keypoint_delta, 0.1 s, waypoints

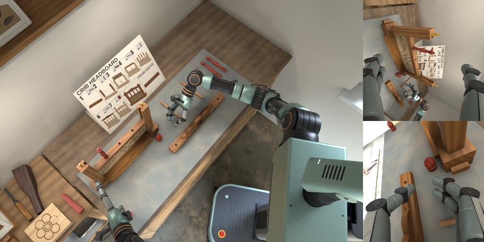R -37 1313 511, -43 64 -64, -58 35 74, 28, tips 0 -23 145, 12 22 147, -12 21 147. L -244 1014 115, -45 57 68, -32 -82 48, 126, tips 0 75 145, 12 -74 147, -12 -74 147. Base. Camera 1415, 0 93 36, 100 0 0

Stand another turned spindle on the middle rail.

R540504585507540531538550553t500501500i500500500m500500500 L500499500500502501501501500t500500500i500500500m500500500 B500500500
